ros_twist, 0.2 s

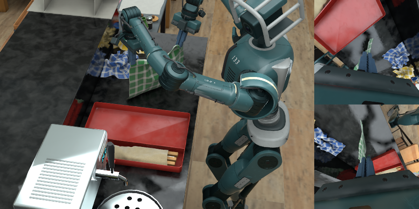R 355 -88 235, 23 22 -95, -90 43 -12, 3. L 527 63 235, 0 1 -100, 65 -76 0, 3. Base. Camera 204 1533 1359, 11 -73 -67, -99 -16 1

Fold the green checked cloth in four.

right_twist: {linear: {x: -0.032, y: 0.051, z: 0.054}, angular: {x: -0.02, y: -0.02, z: -0.43}}
right_gripper: {position: 0.004}
left_twist: {linear: {x: 0.044, y: -0.022, z: 0.054}, angular: {x: 0.03, y: -0.02, z: -0.43}}
left_gripper: {position: 0.004}
cmd_vel: {linear: {x: 0.000, y: 0.000}, angular: {z: 0.00}}
